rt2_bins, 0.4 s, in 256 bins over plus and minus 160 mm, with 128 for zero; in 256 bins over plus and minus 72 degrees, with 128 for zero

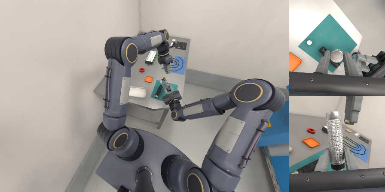R 498 82 137, 82 57 -9, 54 -69 48, 29. L 585 130 203, 0 -37 -93, -65 -71 28, 29. Camera 37 33 678, 49 25 -83, 46 -89 0

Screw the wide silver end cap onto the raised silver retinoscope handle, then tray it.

0 128 128 128 128 128 128 213 76 153 164 110 134 137 213
